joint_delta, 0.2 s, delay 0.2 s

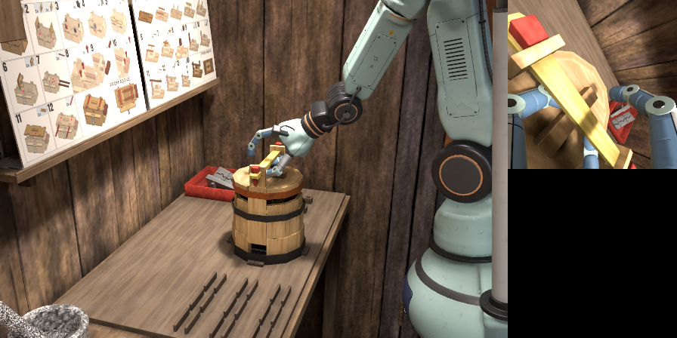R joints 20 0 144 139 26 -94, 434 -94 239, 77 -1 -64, 33 -86 40, 46, tips 0 -31 134, 27 16 147, -28 14 134. Torso joints 274. Base. Camera 52 1042 675, 31 -88 -35, -94 -33 0

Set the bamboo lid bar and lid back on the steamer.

R490539490510480489497t500502499i500500500m503501499 B500500500
